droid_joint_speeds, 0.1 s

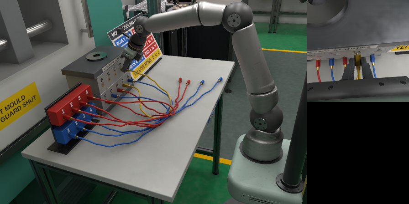R joints 17 16 14 89 -3 46 -1, 644 -52 149, 49 -1 -87, -2 -100 0, 16. Torso joints 348. Base. Camera 47 943 664, 37 -77 -52, -92 -39 -8

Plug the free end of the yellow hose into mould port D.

[-0.02, 0.05, -0.01, -0.08, -0.01, 0.03, 0.01, 1.00, 0.000, 0.000, 0.000, 0.00]
